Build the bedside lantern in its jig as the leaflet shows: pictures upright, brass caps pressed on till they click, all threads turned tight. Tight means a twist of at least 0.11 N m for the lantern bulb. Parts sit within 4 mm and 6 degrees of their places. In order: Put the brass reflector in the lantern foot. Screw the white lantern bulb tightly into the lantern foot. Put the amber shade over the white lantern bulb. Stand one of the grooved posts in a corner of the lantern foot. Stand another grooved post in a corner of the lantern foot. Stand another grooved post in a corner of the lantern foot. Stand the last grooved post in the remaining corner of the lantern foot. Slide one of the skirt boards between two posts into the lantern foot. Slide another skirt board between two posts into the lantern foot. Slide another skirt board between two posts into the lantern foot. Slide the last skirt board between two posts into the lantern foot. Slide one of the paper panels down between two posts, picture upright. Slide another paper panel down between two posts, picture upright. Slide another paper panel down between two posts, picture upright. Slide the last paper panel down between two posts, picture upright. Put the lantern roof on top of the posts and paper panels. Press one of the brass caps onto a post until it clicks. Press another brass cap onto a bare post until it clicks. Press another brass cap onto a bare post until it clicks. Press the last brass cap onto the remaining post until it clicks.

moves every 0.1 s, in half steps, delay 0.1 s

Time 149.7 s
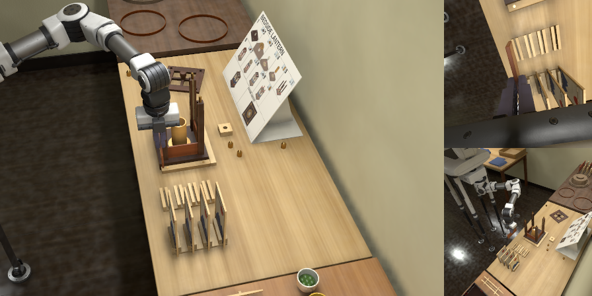C544 R459755519500600500599500517004e398698586

hold
hold
B506505500
B516514500
B526524500
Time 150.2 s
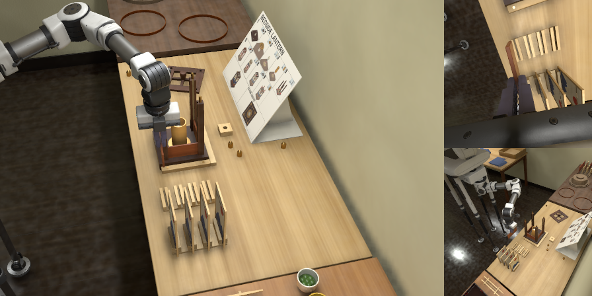C544 R461755521501600501599499517004e400698589

B533530500
B536533499
B535532499
B530527500
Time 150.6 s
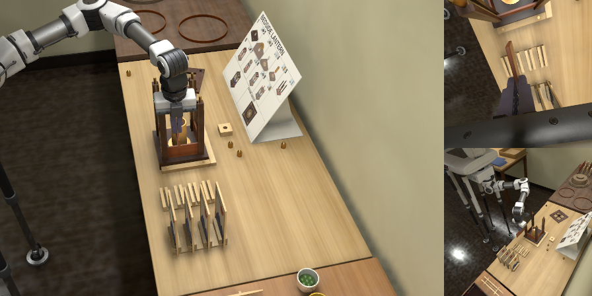C544 R473755538500600500599500517004e412699605

B522519500
B511510500
hold
hold
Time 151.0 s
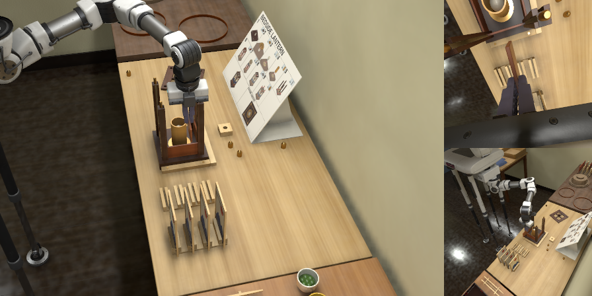C544 R478756545500600500599500517004e416699612

hold
hold
hold
hold
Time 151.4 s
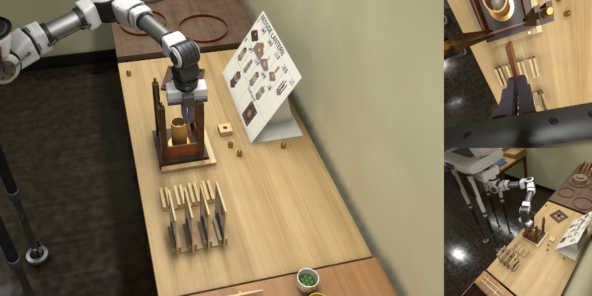C544 R477755545500600500599500517004e416699612

R492486524502522500500
R484474552504548500500
R476462576504568500500
R470456590504580500500
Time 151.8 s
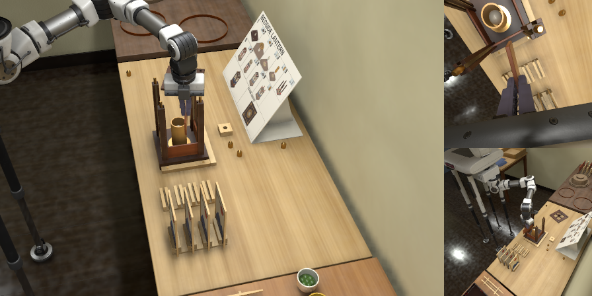C544 R474750554501600502599499486004e411697618

R470452594506586498500
R470450596506588498500
R470450596506590498500
R472454594506588498500
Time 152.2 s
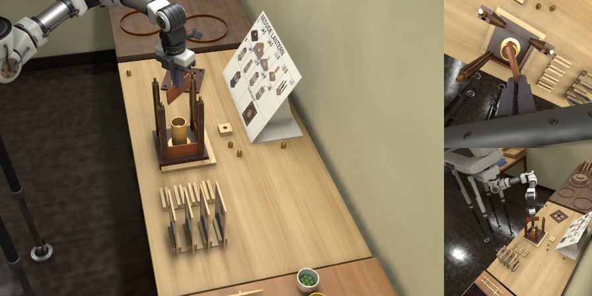C544 R468740575504600503570499428004e396695631

R472462588506584498500e434494542
R476472578504574498500e434482534
R484500550502548498500e456492522
R494524520500522498500e480508512
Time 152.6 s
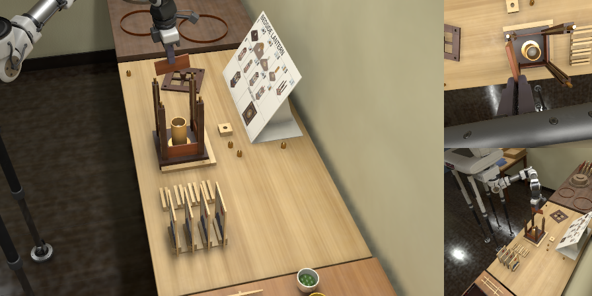C544 R462734591507600502526500403004e384693638

R500524504e494510506
Re498504502
hold
hold
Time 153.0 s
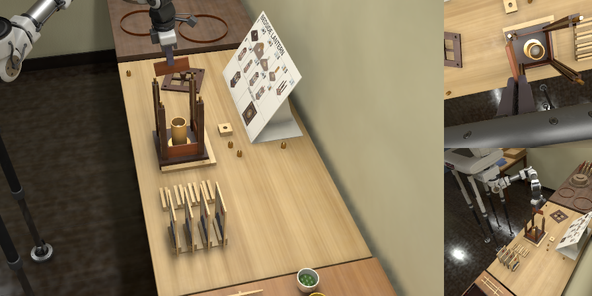C544 R462737591508600502523500403004e383695639

hold
R502504500
R504508502500500502500
R506510502
R504512500
